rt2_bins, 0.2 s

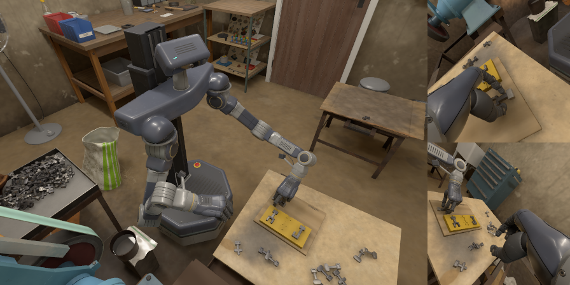R 400 -272 698, 37 22 -90, 76 49 43, 11, tips 15 29 124, 15 65 125, 6 44 74, -10 41 66, -21 39 59. L 517 50 476, -8 -4 -100, 18 98 -6, 30, tips 14 -27 123, 22 -62 126, 9 -83 125, -9 -41 59, -21 -38 54. Base. Camera 601 -646 1424, -40 62 -67, 85 53 -2

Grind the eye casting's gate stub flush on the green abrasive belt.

0 141 158 113 117 137 151 226 128 128 128 128 128 128 128 128 128 128 128 128 128 128 128 129 130 150 127 126 130 173 128 129 128 128 128 128 127 128 128 128 128 128 128 128 128 128 128 128
